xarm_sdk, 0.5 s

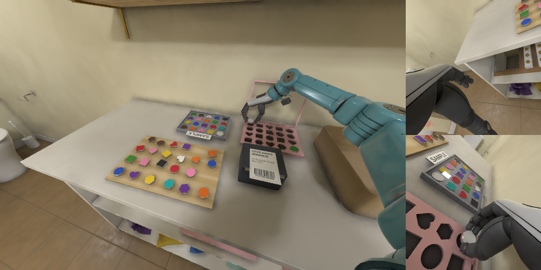R 631 -473 38, 1 1 -100, 80 60 2, 26, tips 15 25 124, 24 65 125, 7 67 125. L 418 363 84, 0 0 -100, -100 0 0, 96, tips 15 12 123, 21 -106 124, 4 -106 125. Base. Head -24 38. Camera 217 -35 380, 72 -32 -62, -41 -91 0
right.set_servo_cartesian([631.1, -473.3, 38.0, 178.9, -0.3, 126.6])
right.set_gripper_position(227)
right.move_thumb(15.3, 25.2, 124.3)
right.move_index(24.1, 65.0, 125.0)
right.move_middle(6.6, 66.6, 125.1)
left.set_servo_cartesian([417.9, 363.2, 83.6, -179.9, -0.1, -90.0])
left.set_gripper_position(850)
left.move_thumb(15.1, 11.9, 123.1)
left.move_index(21.2, -105.6, 124.3)
left.move_middle(4.1, -106.2, 125.3)
base.move(0.0, 0.0, 0.0)
head.move(-24.1, 38.1)

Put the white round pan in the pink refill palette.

right.set_servo_cartesian([627.7, -472.8, 32.8, 179.0, -0.1, 126.6])
right.set_gripper_position(96)
right.move_thumb(16.2, 29.3, 123.3)
right.move_index(23.7, 63.7, 125.2)
right.move_middle(6.5, 62.8, 123.7)
left.set_servo_cartesian([417.8, 363.2, 83.6, -179.9, -0.1, -90.0])
base.move(0.0, 0.1, 0.0)
head.move(-23.9, 38.0)
